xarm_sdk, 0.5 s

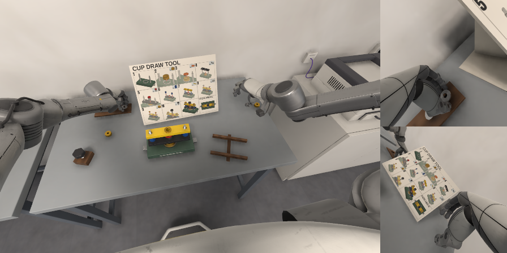R 607 -346 1042, 36 -7 -93, 87 40 31, 48, tips 13 18 134, 26 83 136, 7 83 135, -11 44 71. L 835 228 875, 0 0 -100, -97 25 0, 29, tips 15 -31 135, 25 -77 135, 7 -74 135, -11 -44 71. Base. Camera 129 -16 1553, 59 -12 -80, -20 -98 0
right.set_servo_cartesian([607.2, -346.3, 1042.3, 161.8, 11.9, 110.7])
right.set_gripper_position(395)
right.move_thumb(13.3, 18.5, 134.0)
right.move_index(26.1, 83.1, 135.9)
right.move_middle(6.8, 82.6, 135.4)
right.move_ring(-10.6, 43.9, 70.9)
left.set_servo_cartesian([834.8, 227.5, 874.5, 180.0, 0.0, -104.7])
left.set_gripper_position(234)
left.move_thumb(15.2, -30.8, 134.9)
left.move_index(25.3, -76.9, 135.1)
left.move_middle(6.6, -74.1, 135.4)
left.move_ring(-10.7, -43.6, 70.9)
base.move(0.0, 0.0, 0.0)

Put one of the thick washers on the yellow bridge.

right.set_servo_cartesian([607.6, -346.2, 1042.1, 161.8, 11.9, 110.7])
right.move_thumb(13.2, 18.6, 134.0)
right.move_index(26.1, 83.0, 135.9)
right.move_ring(-10.6, 43.9, 71.0)
left.set_servo_cartesian([835.2, 227.5, 873.4, 180.1, 0.0, -104.7])
left.set_gripper_position(72)
left.move_thumb(17.6, -54.2, 127.2)
left.move_index(24.4, -67.3, 133.2)
left.move_middle(6.6, -62.5, 131.5)
left.move_ring(-10.7, -43.6, 67.9)
